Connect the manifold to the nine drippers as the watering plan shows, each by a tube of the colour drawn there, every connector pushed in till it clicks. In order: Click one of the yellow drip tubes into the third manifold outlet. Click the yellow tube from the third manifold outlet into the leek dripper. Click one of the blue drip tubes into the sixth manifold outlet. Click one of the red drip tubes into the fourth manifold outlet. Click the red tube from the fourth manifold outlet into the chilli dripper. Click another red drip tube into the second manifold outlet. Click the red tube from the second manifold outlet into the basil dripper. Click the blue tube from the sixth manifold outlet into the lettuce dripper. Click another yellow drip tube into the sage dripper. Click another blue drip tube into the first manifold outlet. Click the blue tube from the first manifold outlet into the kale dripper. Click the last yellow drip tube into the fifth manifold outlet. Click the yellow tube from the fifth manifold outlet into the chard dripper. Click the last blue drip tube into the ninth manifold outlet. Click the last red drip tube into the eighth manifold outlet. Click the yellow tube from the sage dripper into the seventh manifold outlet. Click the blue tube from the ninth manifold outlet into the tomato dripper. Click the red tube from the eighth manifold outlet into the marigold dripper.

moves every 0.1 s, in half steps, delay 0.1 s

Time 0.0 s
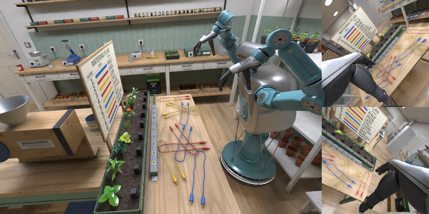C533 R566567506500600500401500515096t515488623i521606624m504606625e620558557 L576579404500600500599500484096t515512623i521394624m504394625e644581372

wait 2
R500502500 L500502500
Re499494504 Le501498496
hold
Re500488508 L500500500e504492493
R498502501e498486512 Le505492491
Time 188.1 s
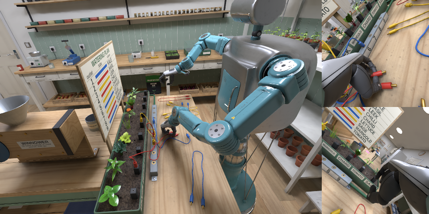C533 R499620512464593499407464497012t517528606i518566608m506544574e583558566 L502663422512599497585488449000t516465605i520443607m506457570e545596345

Lm500500497
Li503518488m500500497
L500490500500500502500t505478486i505522484m500500497
L500474500500502504500t505477485i505522483m500500497
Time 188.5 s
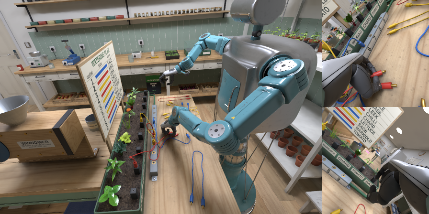C533 R499620512464593499407464497012t517528606i518566608m506544574e583558566 L502663422512599497585488449000t517465605i519443608m506456566e545596345

L500460498497506516500t505476485i505523483
L502454494495514534500m500499498e503488474
L502452490492520550500e511492464
L501452486490524560500e521500463
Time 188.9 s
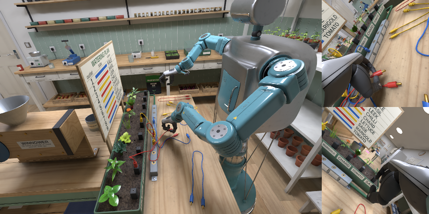C533 R499620512464593499407464497012t517528606i518566608m506544574e583558566 L501654421494600494582502443000t517465605i519443608m506456563e545594341

L499454482488526564500e529504461
L495456478486528565500e531504461
L491462472482530563500e532502459
L485466467480532561500e534498457
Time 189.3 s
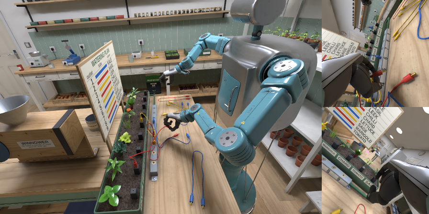C533 R499620512464593499407464497012t517528606i518566608m506544574e583558566 L499644416448585491561530427000t517465605i519443608m506455563e550594333

L481470461478532559500e534490455
L478474455474534557500
L472476447472538553500
L464480439470542549500
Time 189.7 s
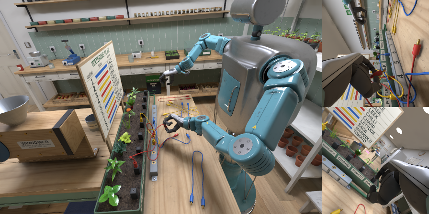C533 R499619512464593499407464497012t517528606i518566608m506544574e583558566 L493636408416554496526534410000t517465605i519443608m506455563e558592323

L464488439473540537500
L470498447479532519500e519474471
L474502455484526509500e505472482
L472502459486524507500e494468488
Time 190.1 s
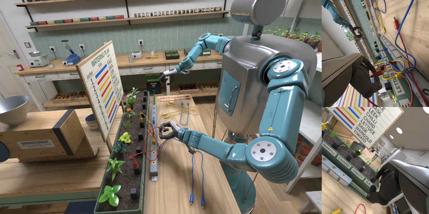C533 R499620512464593499407464497012t517528606i518566608m506544574e583558566 L486633396407534512495520402000t517465605i519443608m506455563e565587314

L472508459486524503500
L470522455488526498500
L468534453490530494500
L475540461492528490500
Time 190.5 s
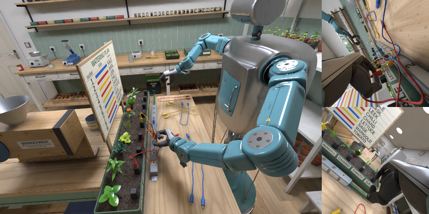C533 R499620512464593499407464497012t517528606i518566608m506544574e583558566 L480637387410534526476511403000t517465605i519443608m506455563e560578314

L489542478494518492500
L496532490498508494500
L500516498
hold
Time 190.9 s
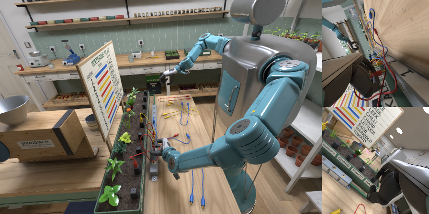C533 R499620512464593499407464497012t517528606i518566608m506544574e583558566 L477644383415540535465509407000t517465605i519443608m506455563e551573320

hold
L500500500500500502500
L500502500506500506500
L498504502510500510500
